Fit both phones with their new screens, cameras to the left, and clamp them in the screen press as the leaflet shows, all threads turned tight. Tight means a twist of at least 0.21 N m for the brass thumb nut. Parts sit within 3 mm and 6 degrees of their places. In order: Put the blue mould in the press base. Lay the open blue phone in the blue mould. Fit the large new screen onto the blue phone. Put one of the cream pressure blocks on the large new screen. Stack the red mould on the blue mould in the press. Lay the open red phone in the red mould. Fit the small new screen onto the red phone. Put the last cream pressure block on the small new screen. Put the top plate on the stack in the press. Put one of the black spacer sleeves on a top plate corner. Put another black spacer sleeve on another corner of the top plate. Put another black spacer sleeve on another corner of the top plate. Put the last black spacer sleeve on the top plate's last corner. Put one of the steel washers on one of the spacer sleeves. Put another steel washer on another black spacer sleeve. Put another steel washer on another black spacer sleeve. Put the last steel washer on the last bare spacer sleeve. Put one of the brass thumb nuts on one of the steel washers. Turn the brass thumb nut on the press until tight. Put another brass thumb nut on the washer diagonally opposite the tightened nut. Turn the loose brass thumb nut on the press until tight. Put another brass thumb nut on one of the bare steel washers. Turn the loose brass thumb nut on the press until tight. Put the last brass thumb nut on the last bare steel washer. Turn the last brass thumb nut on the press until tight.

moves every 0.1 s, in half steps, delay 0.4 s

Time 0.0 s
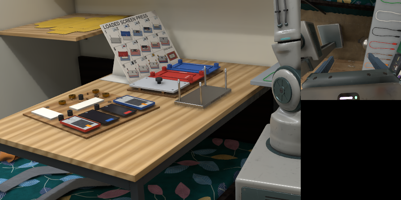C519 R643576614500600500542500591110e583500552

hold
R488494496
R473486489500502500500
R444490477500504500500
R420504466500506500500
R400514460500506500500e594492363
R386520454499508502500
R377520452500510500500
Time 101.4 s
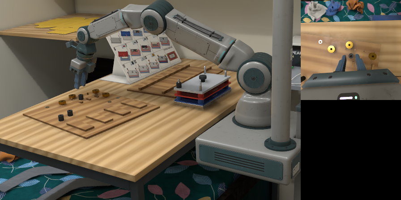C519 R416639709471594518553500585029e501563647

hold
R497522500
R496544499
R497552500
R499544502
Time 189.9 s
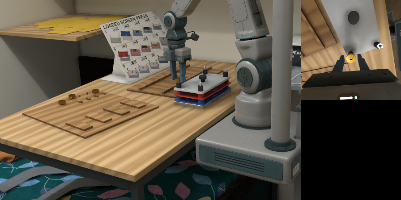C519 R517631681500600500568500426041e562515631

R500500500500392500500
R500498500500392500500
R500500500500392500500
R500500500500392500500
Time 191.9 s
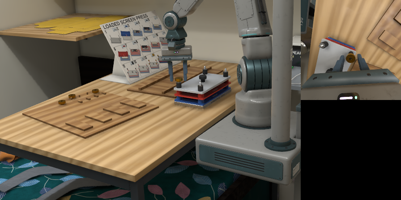C519 R517631680500600500400500506041e570516639

hold
hold
R498500499500508500500
R498500499500544500500
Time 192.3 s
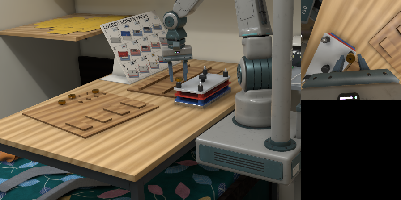C519 R517631681500600500400500495037e571516640

R498500499500584500500
R498500499502606501500
R498500499502608501500
R498500499500610500500
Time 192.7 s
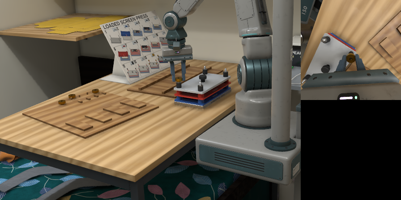C519 R517631681500600500400500497027e571516640

R498500499500610500500
R497500500502610501500
R497500500502608501500
R497500500502608501500
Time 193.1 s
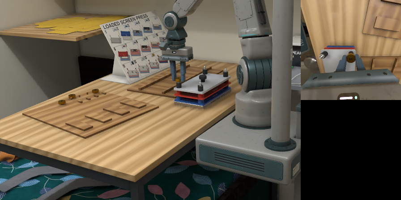C519 R517631681500600500420500560027e568515637

R497500500502608501500
R497500500502610501500
R497500500503610500500e498500496
R497500500503608500500
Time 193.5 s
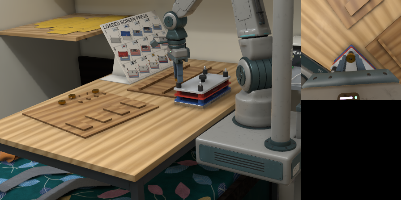C519 R517631680500600500486500599027e566515635

R499498502502608501500
R499498502502610501500
R499498502502610501500
R499498502503608500500
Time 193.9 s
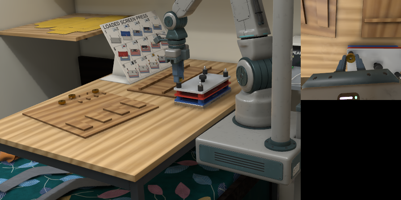C519 R517631680500600500560500580027e565515634

R499498502503608500500
R499498502502610501500
R499498502500610500500
R499498502500608500500
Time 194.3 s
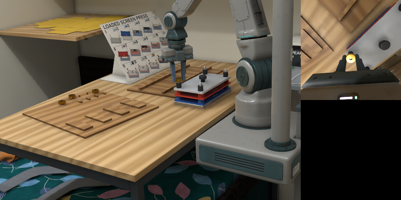C519 R517631680500600499599500514027e564515633

R499498502502608501500
R499498502502610501500
R499498502501610498500
R499498502501608498500
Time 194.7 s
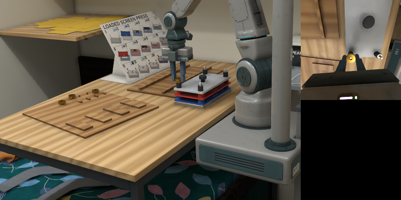C519 R517631680500600500580500440027e562515632

R500498500503608500500
R500498500502610501500
R500498500502602501500
R500498500500566500500
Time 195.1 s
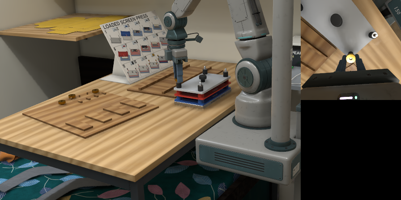C519 R517631681500600499514499401027e561515631

hold
hold
hold
hold
